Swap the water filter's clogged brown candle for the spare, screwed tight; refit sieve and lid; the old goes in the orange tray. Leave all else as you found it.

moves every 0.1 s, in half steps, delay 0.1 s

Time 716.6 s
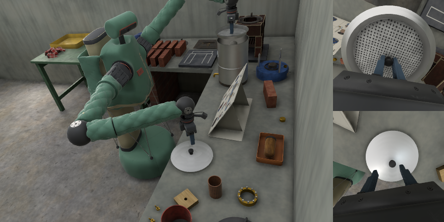C536 R494726484501600500525500403060e369671465 L589662663500600501528499596021e522604771

R493504490 L499514496e514508482
hold
hold
hold
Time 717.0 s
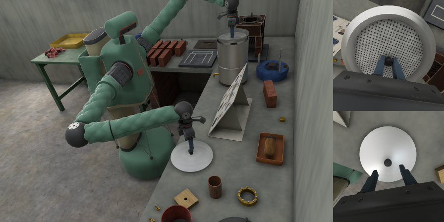C536 R492729480501600500526500403060e366673465 L589666660500600501528500596021e524605769

hold
hold
hold
R501496504
R502496506 L499498508
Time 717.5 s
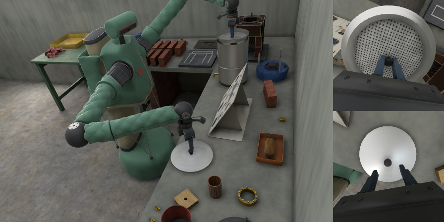C536 R492729480501600500526500403060e366673465 L589666660500600501528499596021e524604769

hold
hold
hold
R500516503 L498506501
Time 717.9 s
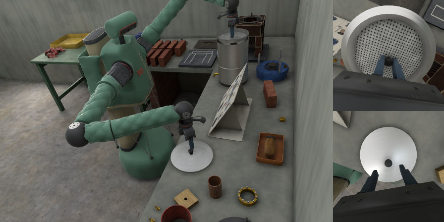C536 R493729481501600500526500403060e366673465 L589666661500600501528499596021e524605770

R501536504 L498516501
R501554504 L498522501
R501562504 L498522501
R500554503498500501500 L498520501
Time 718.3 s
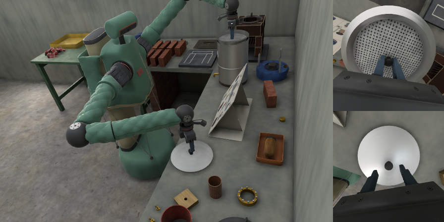C536 R493736481501600500526500403060e367674465 L589670660500600501528499596021e525606770

R497538502 L500518503e510506490
R497520502500500500500 L498510504
L497502502
R498498501
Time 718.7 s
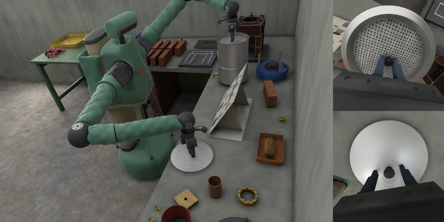C536 R493745481500600500526500403060e368674464 L589674660500600501528499596021e525607770

R498496501500500500460 L500498503500500500539
R500498503500500500460 L500498503
R500496503500500500460
R498496501500500500460
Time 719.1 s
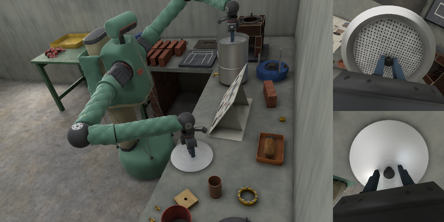C536 R493745481500600500526500403041e368674464 L589674660500600501528499596022e525607770

R498496501
hold
hold
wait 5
R498474501 L498476504499500498540
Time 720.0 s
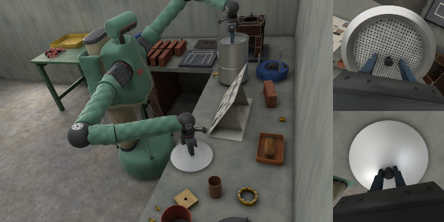C536 R493746481500600500526500403027e368674464 L589674660500600501528499596060e525607770

R497448502 L499454506499500498540
R498418507500498500500 L498436517498500501540e492486496
R497398510500494500500 L497432537498500501540e486486508
R499388518500490500500 L501438569500500500529e479496533
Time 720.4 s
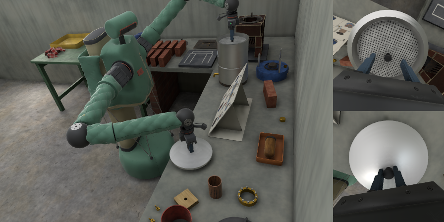C536 R493737481500600500527500404027e367674465 L589666661500600500528500596081e523605771

R498388527500488500500 L502454596e475510554
R499390538498484501500 L502468610e471518561
R501392549498480501500 L502474616e469524565
R504400559500480500500 L502480616e471528564
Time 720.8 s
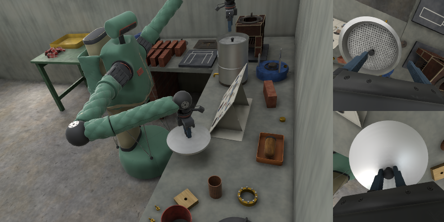C536 R492714486500600500535500406027e368670465 L589656679500600500528500596110e516606783

R507408567500480500500 L502484616e469530563
R511416574500478500500 L502488616e470534560
R517418582500478500500 L503490618e470538560
R521426589500478500500 L503492618e470538557
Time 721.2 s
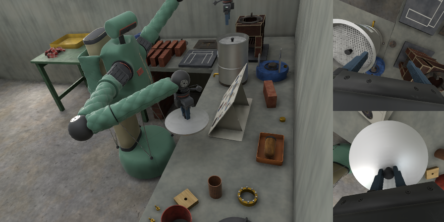C536 R494695500500600500549500413027e375663464 L590653703500600500529500596110e508613799

R525432591500478500500 L502494616e469538553
R528442591500478500500 L502496606e473536545
R532444596500478500500 L500496597e476534538
R536448595500478500500 L501494572
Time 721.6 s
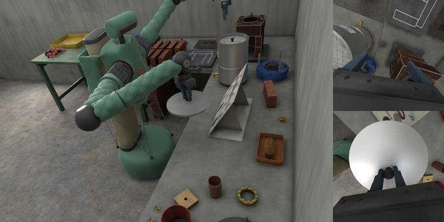C536 R500680521500600499564499423027e391648466 L591652729500600500529500596110e498623814

R539454596502478499500 L499496548
R542456596502478499500 L498498524
R543462598501478502500
R546464598500478500500
